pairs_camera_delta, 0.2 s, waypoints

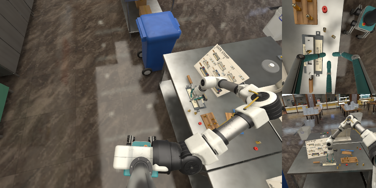R 460 44 1109, 1 43 91, -97 -22 12, 28, tips 0 -20 199, 18 10 199, -18 10 200. Base. Camera 1996, -1 -42 -91

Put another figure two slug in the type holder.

position x=+13 y=-1 z=-4 rotation rx=+1.9 ry=-2.8 rz=-4.8 grip=-1 index index_x=+0 index_y=+0 index_z=+0 middle middle_x=+0 middle_y=+0 middle_z=+0
